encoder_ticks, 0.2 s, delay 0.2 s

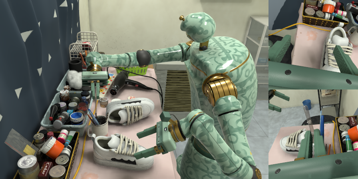R joints 103 -12 -56 34 -85 78 -89, 648 204 245, -13 93 -35, 99 16 4, 6. L joints 2 47 57 137 -137 95 -24, 471 452 204, 86 -9 -50, -10 -99 0, 91. Torso joints 133. Camera 509 1079 770, -2 -87 -49, -100 1 2
3222,1914,1409,2439,1078,2937,1037,6,2066,2578,2694,3610,487,3125,1774,91,133

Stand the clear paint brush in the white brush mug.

3159,1930,1397,2437,1084,2934,974,0,2066,2578,2694,3610,486,3125,1774,91,133
